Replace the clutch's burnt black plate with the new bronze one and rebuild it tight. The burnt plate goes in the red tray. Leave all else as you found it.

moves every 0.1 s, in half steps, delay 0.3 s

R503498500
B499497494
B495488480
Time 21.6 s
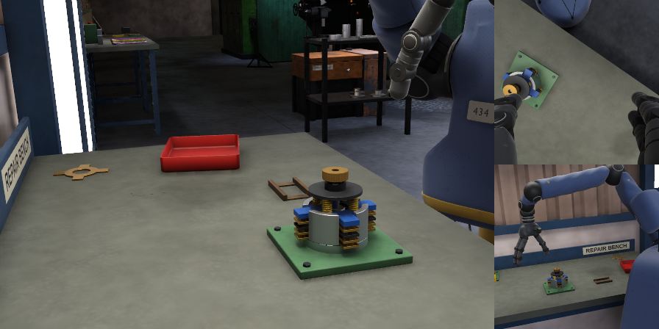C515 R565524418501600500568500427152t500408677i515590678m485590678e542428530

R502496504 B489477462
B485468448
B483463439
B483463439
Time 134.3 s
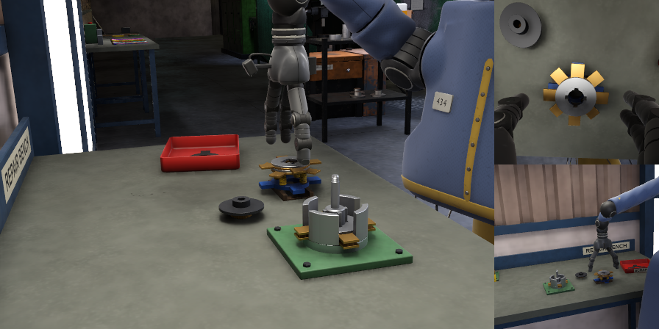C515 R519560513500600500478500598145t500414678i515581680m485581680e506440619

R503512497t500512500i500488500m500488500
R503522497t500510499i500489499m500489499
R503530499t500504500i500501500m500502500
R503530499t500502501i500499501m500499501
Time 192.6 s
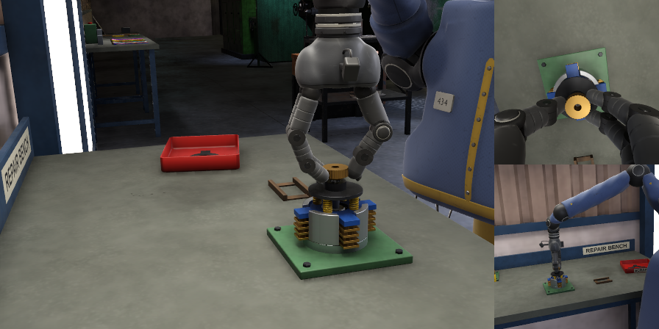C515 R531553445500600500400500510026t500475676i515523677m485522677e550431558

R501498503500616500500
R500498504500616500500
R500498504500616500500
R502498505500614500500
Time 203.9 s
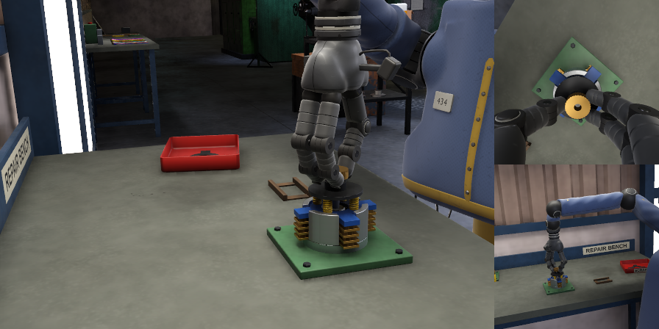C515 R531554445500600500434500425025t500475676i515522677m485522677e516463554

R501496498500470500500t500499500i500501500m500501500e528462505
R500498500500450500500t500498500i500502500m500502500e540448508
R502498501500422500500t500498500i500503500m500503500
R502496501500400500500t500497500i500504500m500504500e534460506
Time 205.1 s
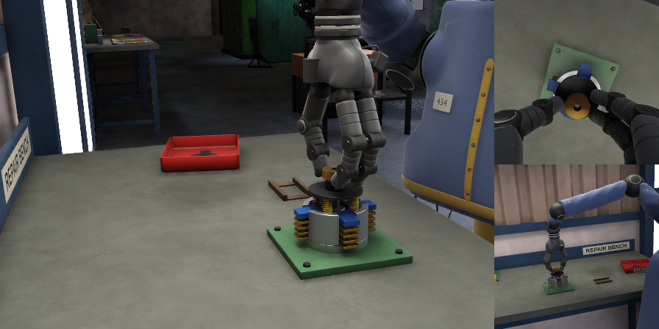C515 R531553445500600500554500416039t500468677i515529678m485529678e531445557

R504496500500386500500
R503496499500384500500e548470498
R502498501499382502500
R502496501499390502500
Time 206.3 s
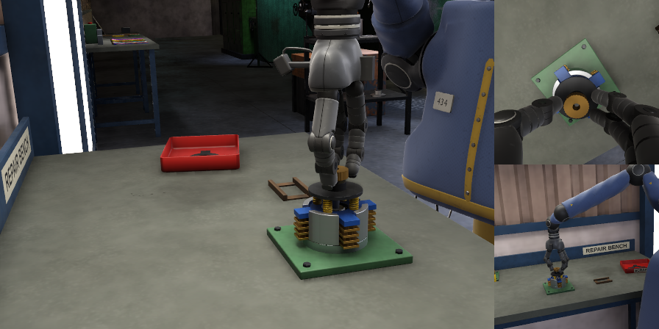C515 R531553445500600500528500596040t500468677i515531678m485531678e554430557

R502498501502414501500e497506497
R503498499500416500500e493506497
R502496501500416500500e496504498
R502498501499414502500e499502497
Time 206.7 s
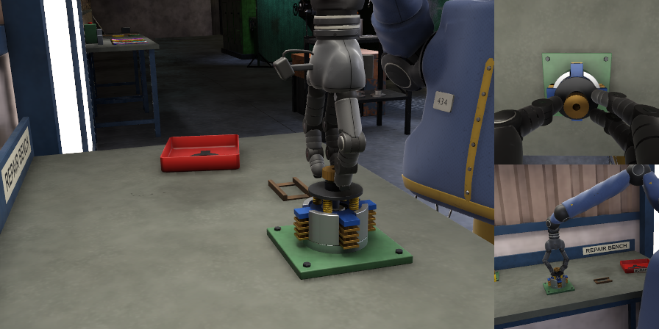C515 R531554445500600500467500594040t500468677i515531678m485531678e554430557

R504498502501414503500e500504496
R502498501502416501500e495506496
R502498501502416501500e495506496
R502498501500414500500e495504496
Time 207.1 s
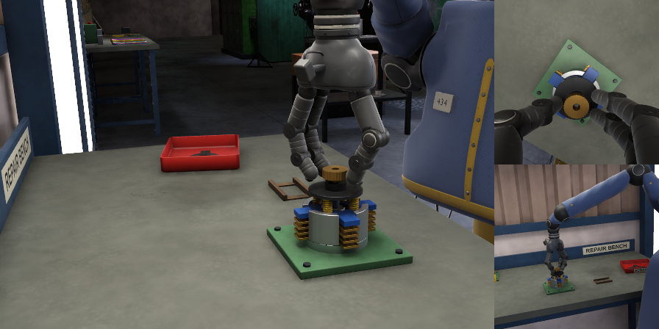C515 R531554445500600500423500564040t500468677i515531678m485531678e554430557

R502496501500414500500e502502496
R502498501500414500500e500504496
R503498499502420501500e498504495
R502498501500450500500
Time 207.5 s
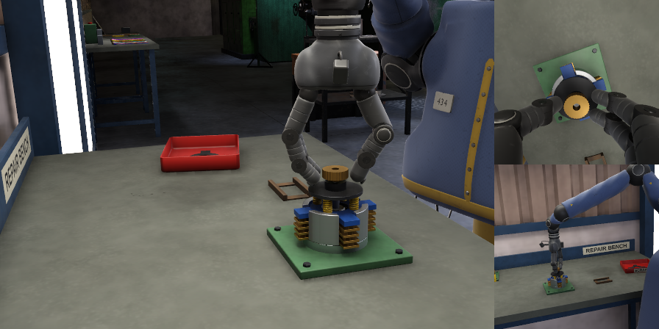C515 R531553445500600500400500499040t500468677i515531678m485531678e554430557

R502498501500482500500
hold
hold
hold
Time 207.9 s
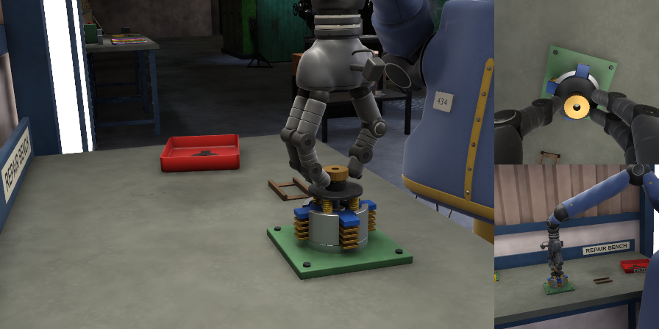C515 R531554445500600500411500455040t500468677i515531678m485531678e554430557

Rt500504500i500496500m500496500
Rt500512500i500488500m500488500
R502498501500502500500t500512500i500488500m500488500
Rt500501500i500500499m500500499
R500498500499504502500t500504497i500500498m500500498
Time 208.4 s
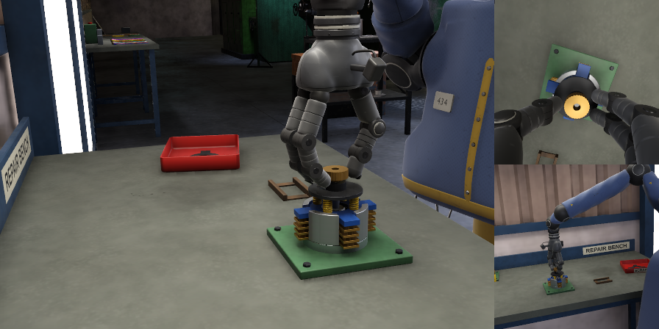C515 R531553445500600500411500455039t500469677i515530678m485530678e554430557

R503498499499508502500t500511495i500495497m500494497
R503498499500526500500t500517493i500489496m500489496
R500498500500550500500m500490497
R500498500500582500500t500517494i500489497m500489497
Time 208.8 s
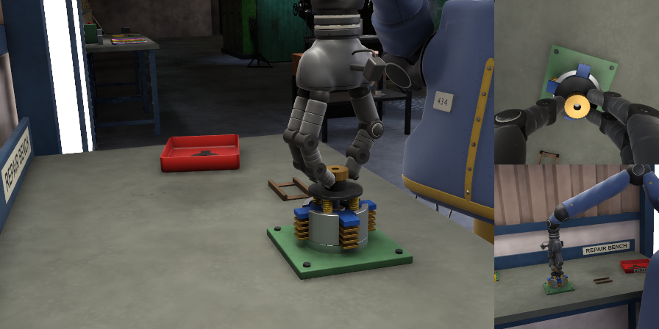C515 R531554445500600500410500457029t500473677i515524677m485524677e554430557

R500496500498606499500
R500496500498618499500
R500496500500620500500
R500498500500618500500
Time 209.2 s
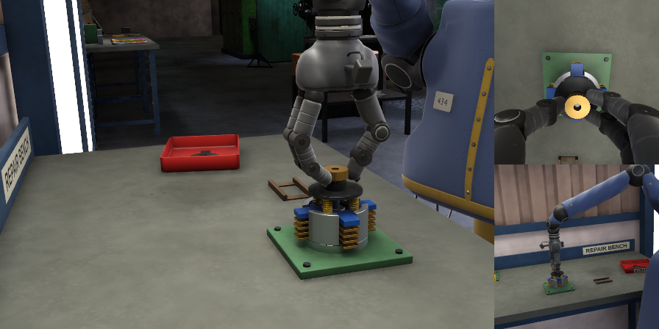C515 R531554445500600500401500489025t500475676i515522677m485522677e549432557

R501498503500616500500
R501498503500616500500
R501498503500616500500
R501498503500614500500
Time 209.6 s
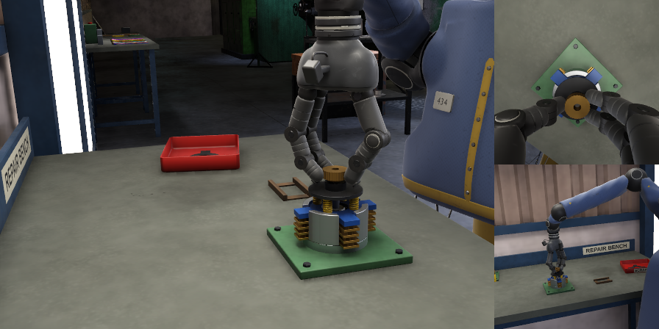C515 R531554445500600500433500575025t500474676i515522677m485522677e536441557

R501498503500610500500
R501498503500608500500
R501498503500608500500
R503498503499608502500e473536493
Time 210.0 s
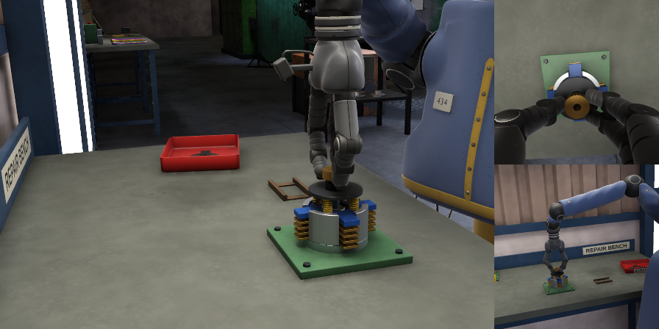C515 R531554444500600500510500600025t500474676i515521677m485522677e527449556

R503498503499606502500
R503498503500604500500
R503498503498604499500
R503498503498604499500e480532492
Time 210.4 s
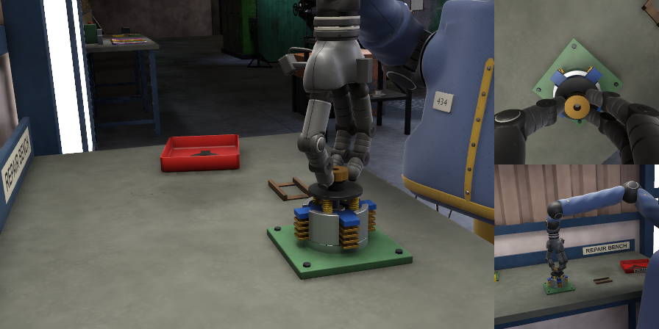C515 R531554444500600500570500571025t500474676i515521677m485522677e522454555

R503498503500604500500
R504498502500600500500e493520491
R504498502500600500500e496510494
R504498502500600500500e500504496
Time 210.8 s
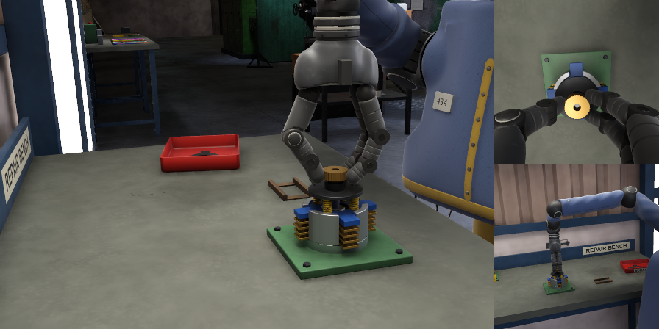C515 R530554445500600499600500494025t500474676i515521677m485522677e517462554

R504498502499600502500e500504496
R504498502499598502500e502504496
R504498502500598500500e502504496
R502498501498600499500e502502496
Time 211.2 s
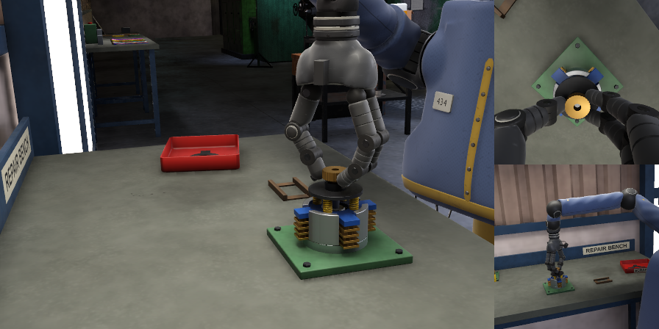C515 R530554445500600500571500429025t500475676i515522677m485522677e516463554

R502498501498600499500e500502496
R502498501500598500500e500504496
R503498499500600500500e502504494
R503498499500598500500e502504496
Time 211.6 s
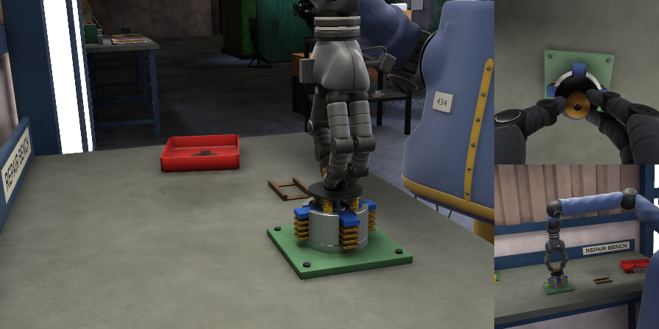C515 R531554445500600500507500400025t500475676i515522677m485522677e516463554

R502498501500566500500
R502498501500528500500
hold
hold
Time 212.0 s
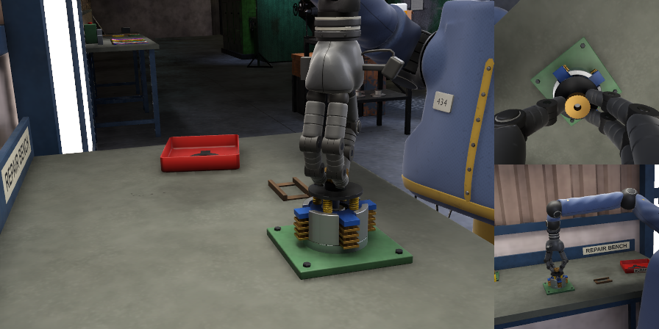C515 R531554445500600500447500415025t500475676i515522677m485522677e516463554

R500498500500496500500t500514495i500491497m500491497e506492500
R501498498500490500500t500506498i500496499m500496499e514480502
R503498499499472502500t500499500i500501500m500501500e528462505
R502498501500450500500t500498500i500502500m500502500e540448508
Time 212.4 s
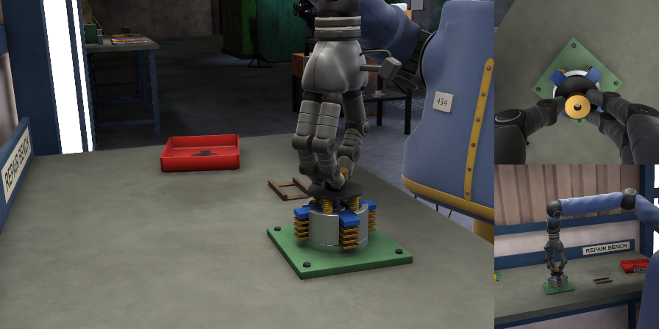C515 R531554445500600500437500422025t500475676i515522677m485522677e516463554

R502498501500422500500t500498500i500504500m500504500
R503498499500404500500t500497500i500504500m500504500e533462505
R502498501502394501500t500495500i500505500m500506500
R504496502502392501500i500505501m500505501
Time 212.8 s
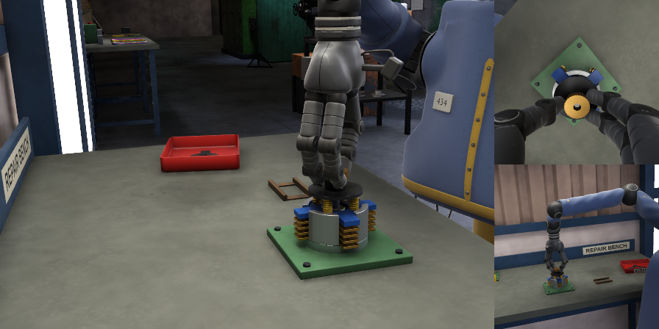C515 R531554445500600500459500409029t500472676i515524677m485524677e523453556

R504496502500398500500t500498500
R502498501500408500500
R500498500500414500500m500501500
R503498499500408500500
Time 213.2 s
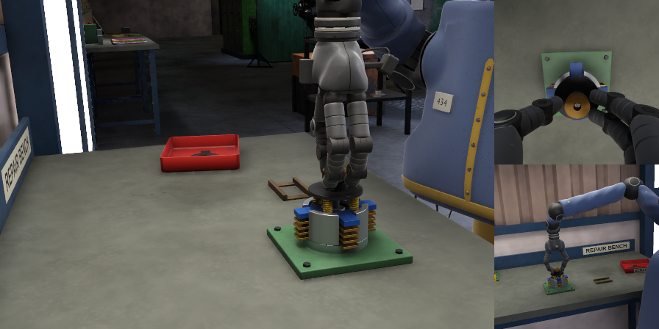C515 R531554445500600500525500403039t500468677i515529678m485529677e529448556

R503498499500396500500e537470500
R504496500500388500500
R504496502499384502500
R502498501499384502500e548470498
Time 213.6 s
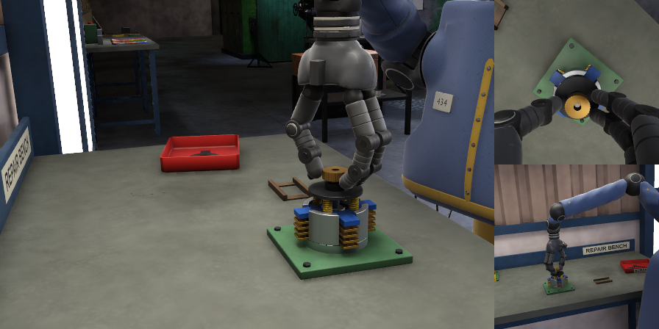C515 R530554445500600500580500439041t500467677i515530678m485530678e534443557

R502498501502384501500
R503496499500392500500
R503496499500404500500
R500498500500414500500
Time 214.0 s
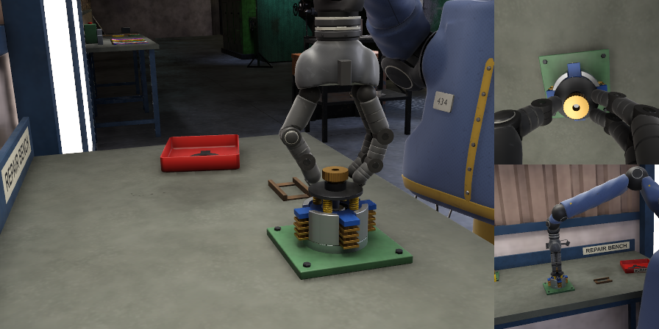C515 R531554445500600500598500518041t500467677i515530678m485531678e544435558

R502498501500416500500e515494495
R502496501500416500500e502500501
R501498503499416502500e494504500
R502498501499418502500e494504498
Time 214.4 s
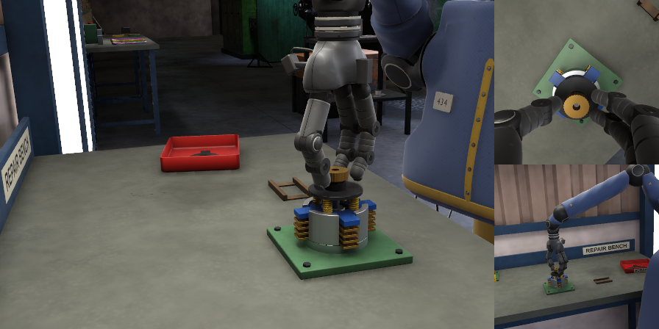C515 R531554445500600500556500583041t500467677i515530678m485531678e554430557

R502498501500418500500e494504498
R502498501502416501500e495506496
R502498501502416501500e493506495
R503498499500416500500e500502496
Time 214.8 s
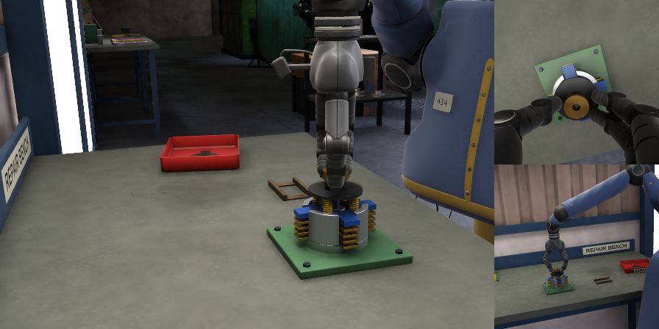C515 R531554445500600500498500600041t500467677i515530678m485531678e554430557

R504498502500416500500e499504497
R504498502500416500500e492506499
R502496501500416500500e494506498
R500498500501416503500e498504495
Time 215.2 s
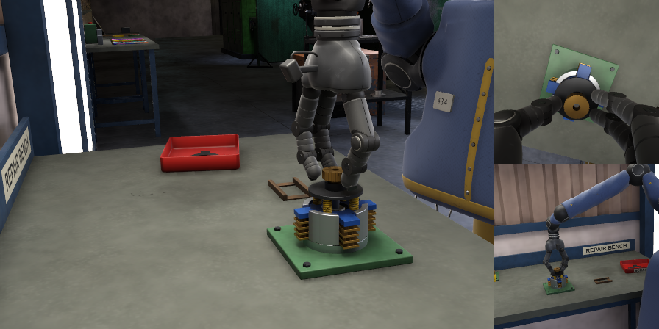C515 R531554445500600500441500581041t500467677i515530678m485531678e554430557

R502498501501416503500e498504495
R504498502500416500500e493504495
R502498501500416500500e497504497
R502498501502416501500e495506496
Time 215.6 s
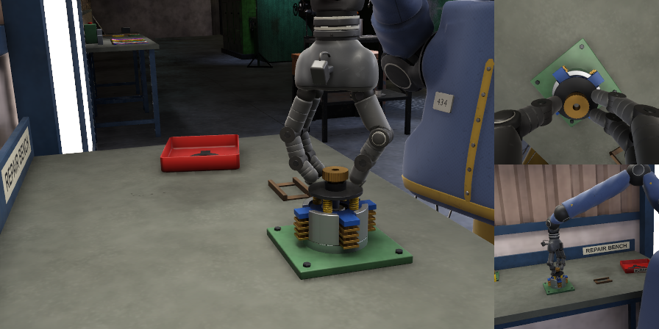C515 R531554445500600500408500539041t500467677i515530678m485531678e553430557

R502496501502424501500
R503498499500454500500
hold
R502498501
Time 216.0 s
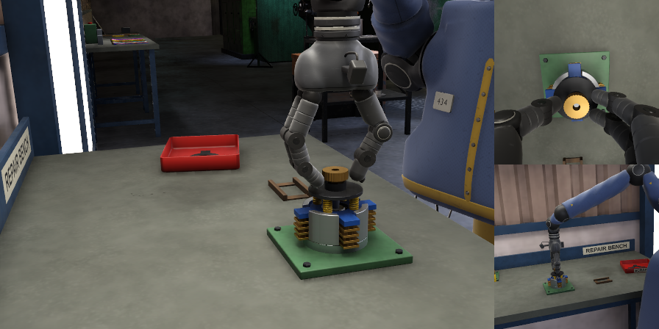C515 R531554445500600500404500472041t500467677i515530678m485531678e554430557

hold
Rt500505500i500495500m500495500
R501498503t500512500i500488500m500488500
Rt500512500i500488500
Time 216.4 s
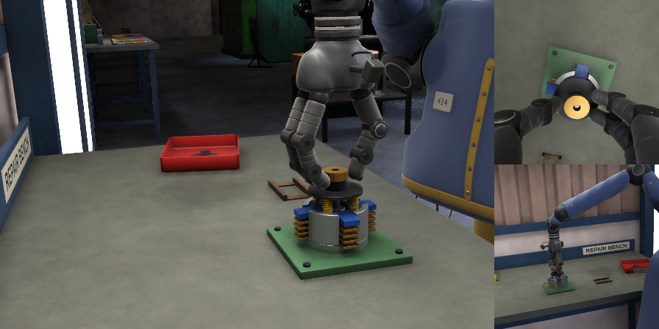C515 R531554445500600500408500460041t500467677i515530678m485531678e554429557

R499498502500502500500t500501500i500500499m500501500
R499498502500504500500t500507496i500496497m500497497
R500500500500504500500t500519491i500488494m500488494
R500498500500508500500t500528487i500480492m500481492
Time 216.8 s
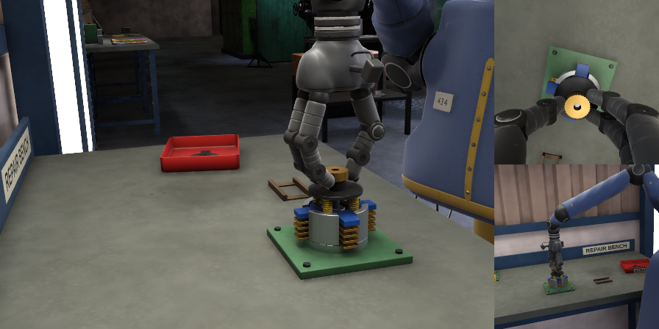C515 R531554445500600500408500460028t500473678i515523679m485523679e554429557

R500496500499520502500i500481493m500483494
R500496500499536502500t500527488i500480493m500483494
R500496500500554500500
R500496500500574500500
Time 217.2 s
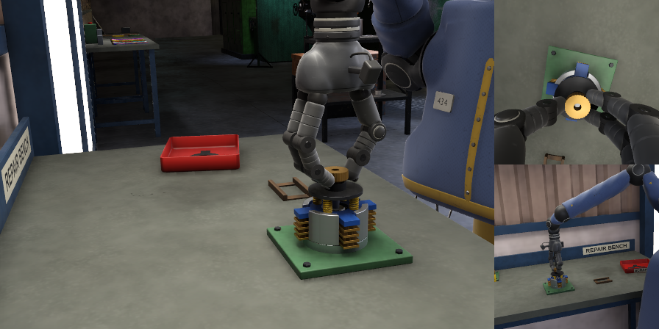C515 R531554445500600500406500467024t500475676i515522677m485521676e553430557

R500496500500594500500
R499496502498608499500
R499496502498614499500
R499498502500616500500
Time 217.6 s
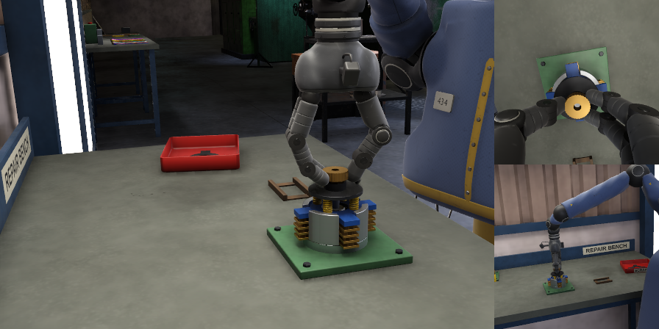C515 R531554445500600500400500507024t500475676i515522677m485521676e549432557

R499498502500616500500
R499496502500616500500
R499498502500614500500
R499498502500610500500
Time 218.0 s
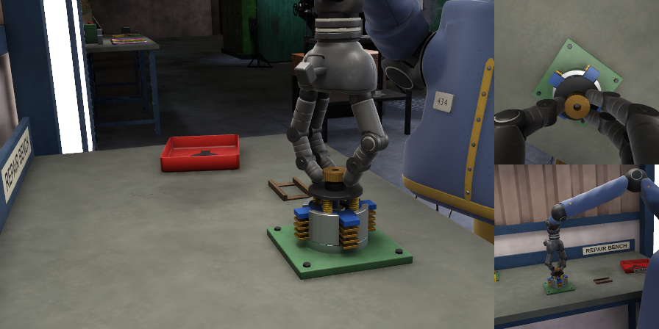C515 R531554445500600500437500577024t500475676i515522677m485520676e539438558

R498498504500610500500
R498498504500610500500
R500498504500610500500
R500498504499610502500
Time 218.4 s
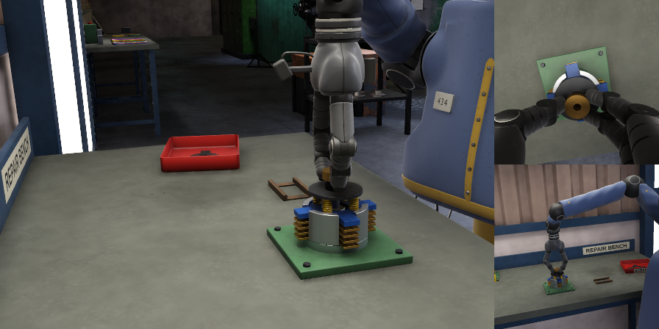C515 R531554444500600500521500598024t500475676i515522677m485520676e528448556

R500498504499610502500
R500498504498608499500e474534494
R500498504498606499500
R500498504500606500500
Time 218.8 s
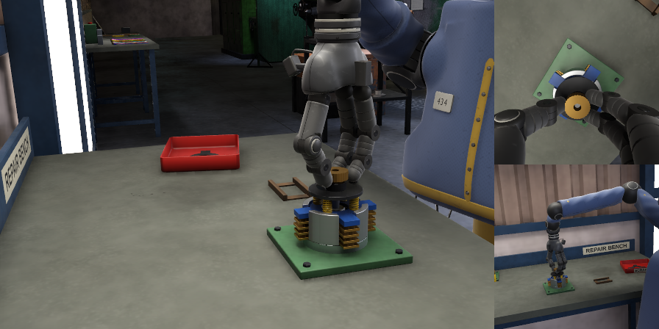C515 R531554444500600500578500562024t500475676i515522677m485521676e522454555

R501498503500606500500
R503498503499604502500e486524492
R503498503499602502500e495512496
R501498503500602500500e500506496
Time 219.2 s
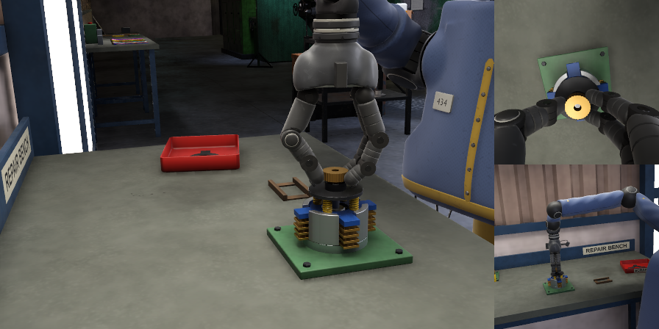C515 R530554444500600500600500492024t500475676i515522677m485521676e518461554

R500498500500602500500e500506496
R499498497499602502500t500525489i500484494m500478492e500504496
R497498497499602502500e502504496
R497498497498602499500e501504498
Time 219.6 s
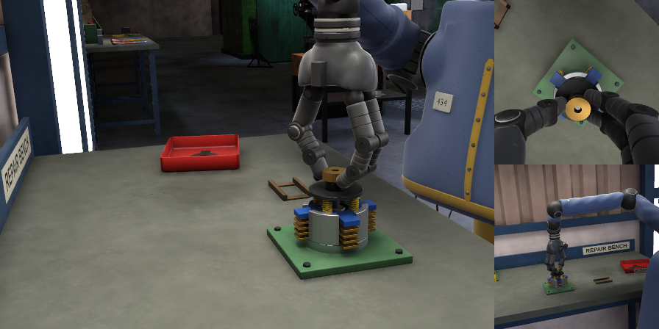C515 R531554445500600500562500422024t500476675i515520677m485524677e516464554

R498498499498602499500e499504497
R496498498499590502500e499504497
R498498499499554502500
R493498501499522502500
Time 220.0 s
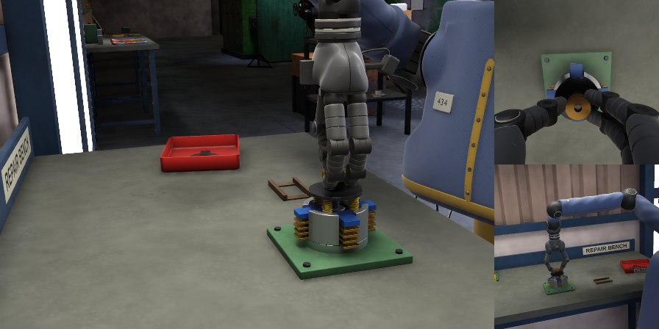C515 R531554445500600500496500400024t500476675i515521677m485523677e516464554

Ri500487495
hold
Rt500517494i500492497m500485495
Rt500504499i500498499m500496499e506490500
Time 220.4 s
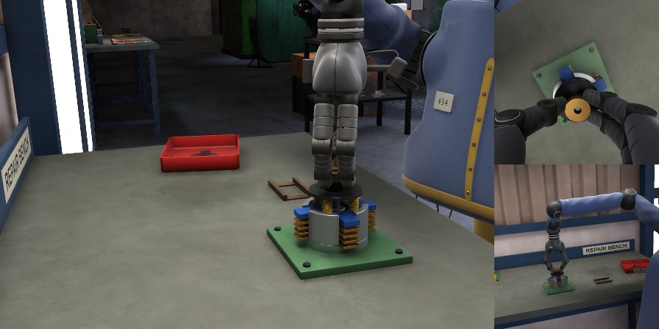C515 R532554445500600500474500404023t500476675i515518676m485524677e515464554

R491496501t500499500i500501500m500501500e513482501
Rt500498500i500502500m500502500e512482503
R497494503500502500500t500498499i500501499m500504500e512484503
R498484504t500496500i500505500m500506501e516480504
R501472503t500485500i500517500m500514500e522472505
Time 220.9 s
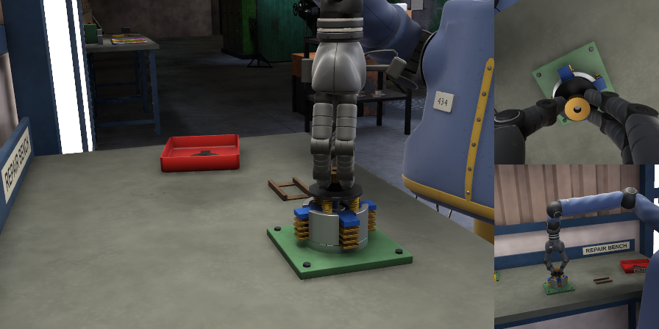C515 R531554445500600500473500404027t500473676i515521677m485524677e517461554

R504458502t500477501i500529500m500521501e533458505
R504444500t500475501i500530500m500525500e549442507
R504428500t500484500i500518500e571424512
R504416500e585418513
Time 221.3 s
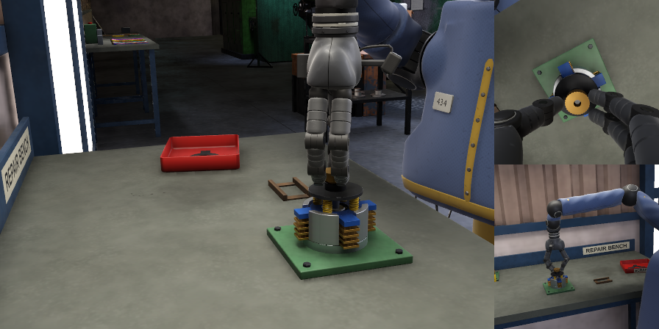C515 R530551445500600500472500404048t500463676i515533677m485534678e522454556

R502416501t500498500m500503500e576432510
R500430500e552460504
R500452500e529482499
R500472500e516492498
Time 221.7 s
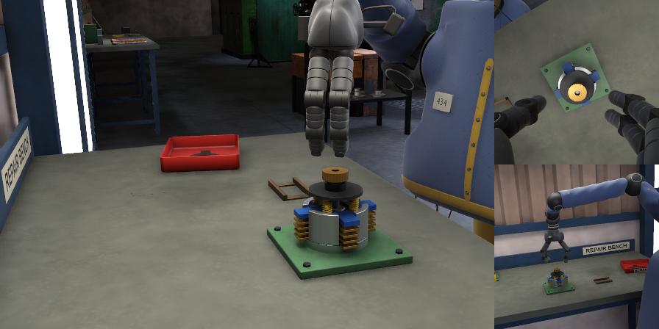C515 R531536445499600500472500404090t500443676i515555678m485555678e538438559

R502486501
hold
hold
hold
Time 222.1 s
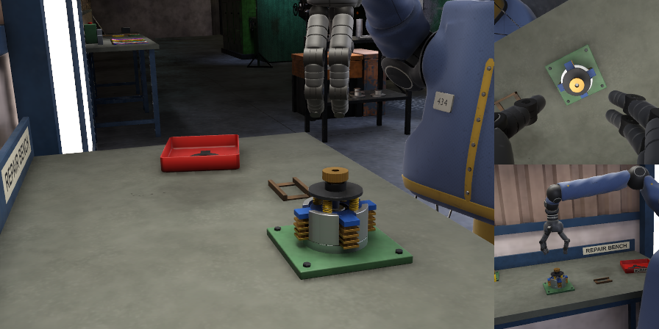C515 R530527445500600500472500404090t500443677i515556678m485555678e542435559

hold
hold
hold
hold
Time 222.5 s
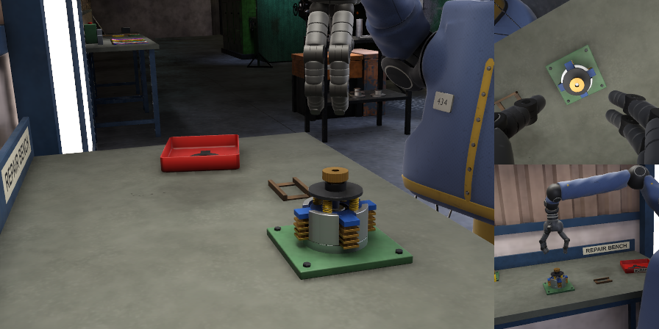C515 R530527445500600500472500404090t500443677i515556678m485555678e543435559

hold
hold
hold
hold
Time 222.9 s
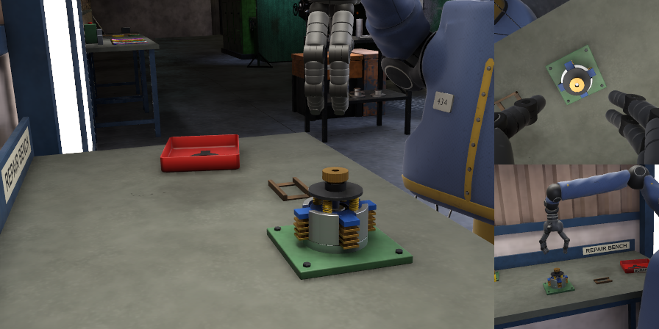C515 R530527445500600500472500404090t500443677i515556678m485555678e543435559

done
